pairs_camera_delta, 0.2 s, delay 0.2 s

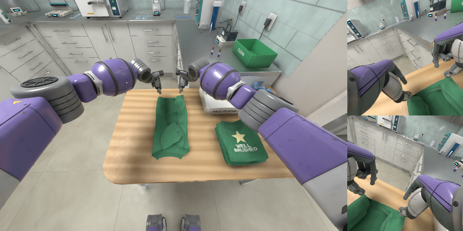R 39 -159 687, -24 61 76, -4 -79 62, 13, tips 15 27 124, 15 66 125, 6 44 74, -10 40 66. L -81 -153 684, 24 60 77, 3 78 -62, 12, tips 15 -28 125, 15 -66 126, 7 -43 74, -10 -40 66. Base. Head 0 52. Camera 1311, 0 -62 -78

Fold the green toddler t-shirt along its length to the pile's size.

R: position x=+2 y=+7 z=-5 rotation rx=+0.8 ry=-0.1 rz=+0.0 grip=+1 thumb thumb_x=+0 thumb_y=+0 thumb_z=+0 index index_x=+0 index_y=+0 index_z=+0 middle middle_x=+0 middle_y=+0 middle_z=+0 ring ring_x=+0 ring_y=+0 ring_z=+0 | L: position x=+1 y=+6 z=-4 rotation rx=+0.8 ry=+0.0 rz=+0.0 grip=-1 thumb thumb_x=+0 thumb_y=+0 thumb_z=+0 index index_x=+0 index_y=+0 index_z=+0 middle middle_x=+0 middle_y=+0 middle_z=+0 ring ring_x=+0 ring_y=-1 ring_z=+0
